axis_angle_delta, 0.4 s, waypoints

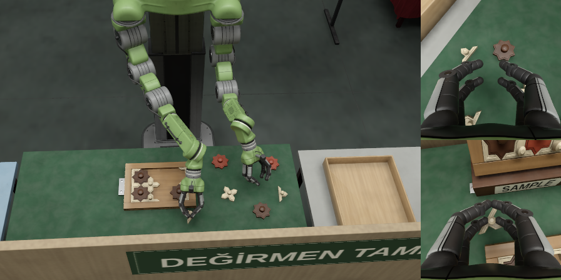R 759 12 84, 69 -9 -71, -14 -99 -1, 0, tips 18 -5 146, 18 8 146, -18 15 147, -18 -12 147. L 631 304 96, 54 30 -79, 48 -88 0, 27, tips 18 22 146, 18 -22 146, -18 -22 146, -18 22 146. Base. Camera 1506 -63 1674, -56 10 -82, 9 99 5

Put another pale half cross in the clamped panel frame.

right position: -4.4 -3.9 0.9; rotation: -0.01 0.00 -1.00 28.3; thumb: 0.0 0.2 -0.1; index: 0.0 -0.4 -0.2; middle: 0.0 -0.6 -0.3; ring: 0.0 0.7 -0.2
left position: 0.0 0.0 0.0; rotation: 1.00 0.04 -0.05 0.1; gripper: 2.8; index: 0.0 0.0 0.0; middle: 0.0 0.0 0.0; ring: 0.0 0.0 0.0
base: 0.0 0.0 0.0
